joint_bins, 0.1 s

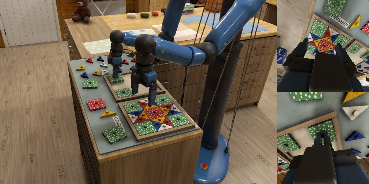R joints 10 8 100 -1 -105 17, 490 -287 928, 6 -2 -100, -45 -89 -1, 12. L joints -10 39 76 0 -114 10, 632 118 1052, 0 0 -100, 0 -100 0, 94. Torso joints 776. Base. Camera 1186 752 1610, -54 -65 -54, -77 63 2

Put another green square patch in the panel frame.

128 128 126 128 129 128 1 128 128 128 128 128 128 255 128 128 128 128
